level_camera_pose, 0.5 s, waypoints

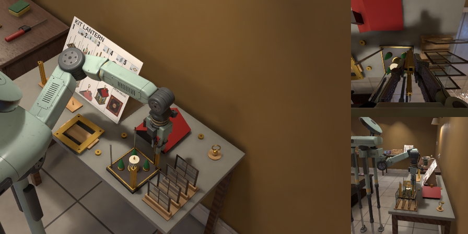R 43 1337 1015, 0 100 -1, 73 0 -69, 19. Base. Camera 1504, 6 75 65, 100 -8 0
R511834504500600499573500431019 B500500500

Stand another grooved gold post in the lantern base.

R511844504500600499572500430010
